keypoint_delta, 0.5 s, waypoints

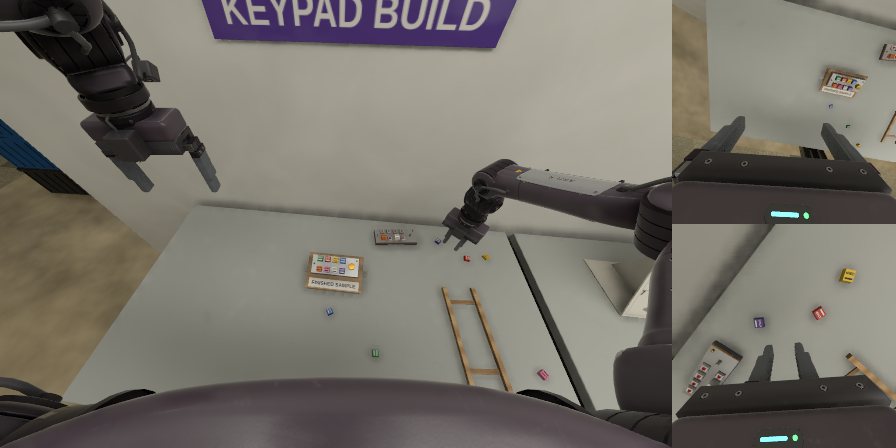R 386 624 414, 0 100 0, 69 0 -72, 30. L -275 264 300, 0 100 0, 100 0 0, 110. Base. Head 0 51. Camera 695, 0 78 62, 100 0 0

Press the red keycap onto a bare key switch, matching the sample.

R567524480491501484512501514 L501500500 B500500500
